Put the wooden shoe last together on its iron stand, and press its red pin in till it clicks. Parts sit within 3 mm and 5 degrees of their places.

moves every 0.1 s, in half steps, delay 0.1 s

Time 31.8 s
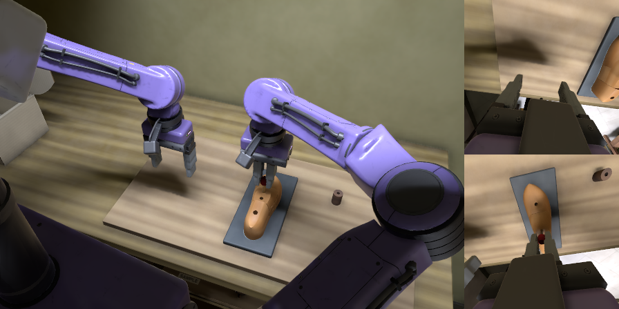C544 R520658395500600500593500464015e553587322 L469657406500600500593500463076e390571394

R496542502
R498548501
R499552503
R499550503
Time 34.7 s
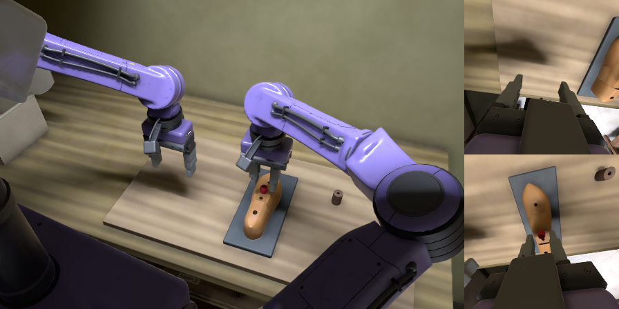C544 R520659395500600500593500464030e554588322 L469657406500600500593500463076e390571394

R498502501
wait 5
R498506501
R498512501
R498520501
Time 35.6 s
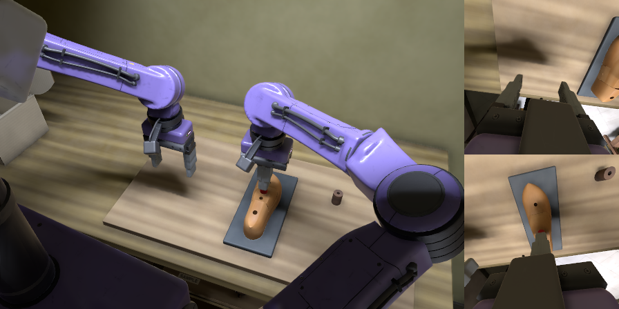C544 R520659395500600500593500464000e554588322 L469657406500600500593500463076e390571394

R498524501
R498528501
R498536501
R499540503
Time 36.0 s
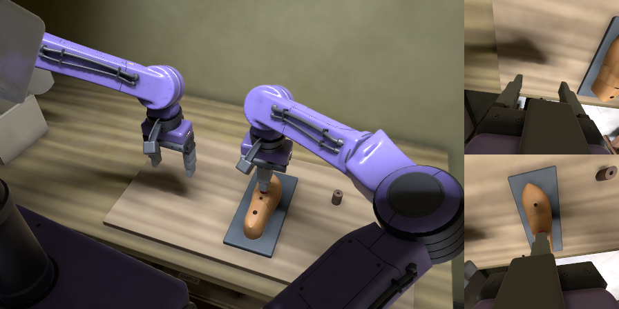C544 R520661394500600501593500464000e554589323 L469657406500600501593500463076e390571394

R499540503
hold
hold
R499530503e518522491
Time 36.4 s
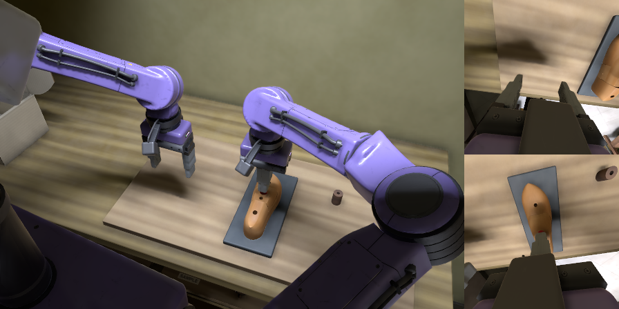C544 R520661394501600502593500464000e554589323 L469657405500600501593500463076e390571394

R499514503
R499502503
R499492503
R499488503
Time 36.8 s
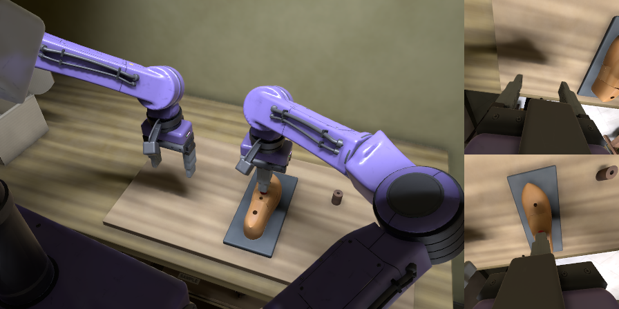C544 R520661395500600500593500464000e554589323 L469657406500600500593500463076e390571394

hold
hold
hold
R498500501
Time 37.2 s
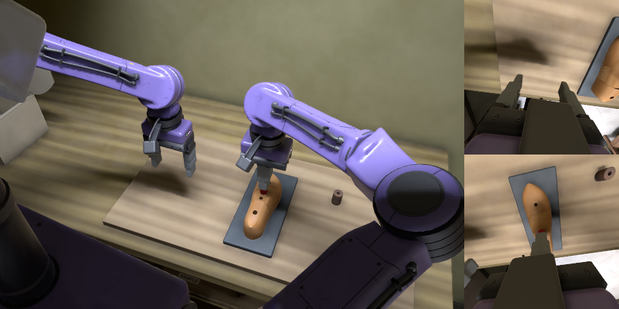C544 R520659395500600500593500464000e554588322 L469657406500600501593500463076e390571394

hold
R498500501500500500540
R498500501500500500540
R498502501500500500540
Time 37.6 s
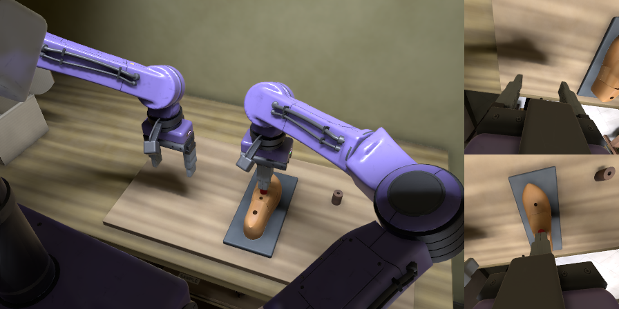C544 R520659395500600500593500464016e554588322 L469657406500600500593500463076e390571394

R498502501500500500511
R500500500
R507490495
R518474486
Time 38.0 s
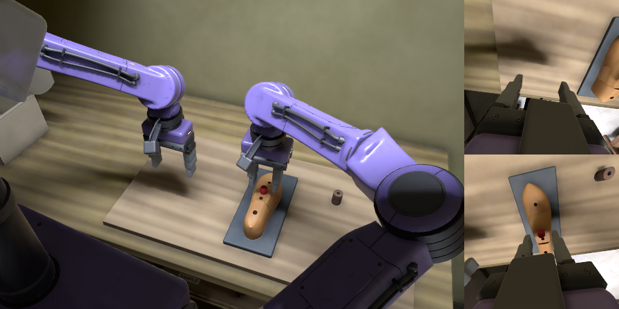C544 R520659394500600500593500464042e554588322 L469657406500600500593500463076e390571394

R548440463e533492428
R578408438499500498500e543490396
R600400418e551498371
R607412413e548508370
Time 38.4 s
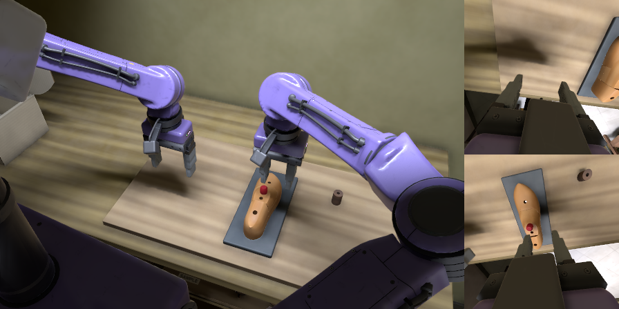C544 R530647387500600501593500464042e559586310 L469657406500600500593500463076e390571394

R587444427
R558472452
R529490475
hold
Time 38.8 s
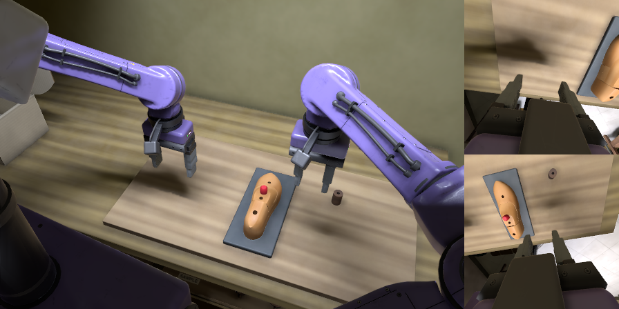C544 R541640377500600501593501464042e562586299 L469657406500600501593500463076e390571394

hold
hold
hold
hold
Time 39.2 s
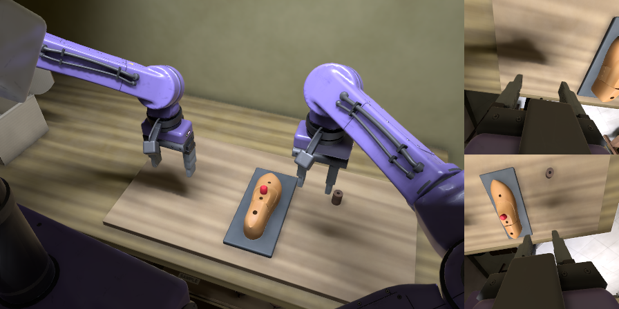C544 R542640377500600500593500464042e563587298 L469657406500600500593500463076e390571394

hold
hold
hold
hold
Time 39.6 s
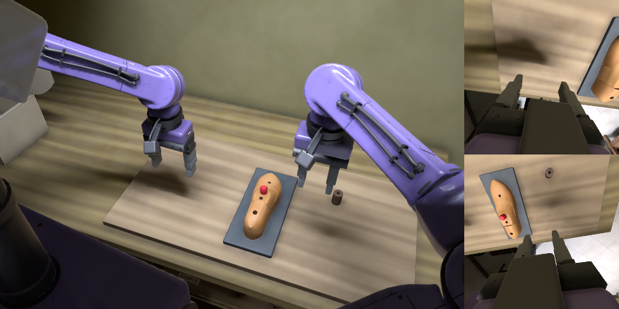C544 R542640377500600500593500464042e563587298 L469657406500600500593500463076e390571394

hold
hold
hold
hold
hold
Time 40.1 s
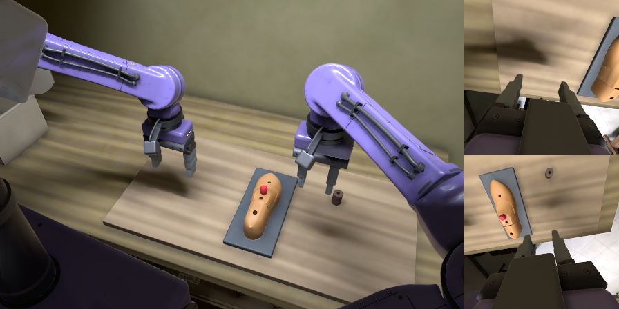C544 R542640377500600500593500464042e563587298 L469657406500600500593500463076e390571394

hold
hold
hold
hold
